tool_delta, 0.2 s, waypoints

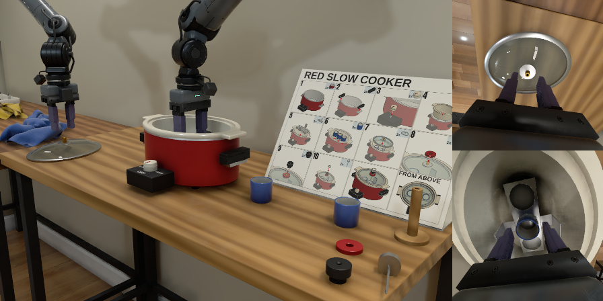R -88 268 1105, 0 100 1, -68 1 -73, 60. L -488 286 1327, 0 100 0, 68 0 73, 40. Base. Camera 369, 0 26 96, 100 0 0

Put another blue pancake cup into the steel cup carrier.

R519501455500500500512 L500500500 B500500500
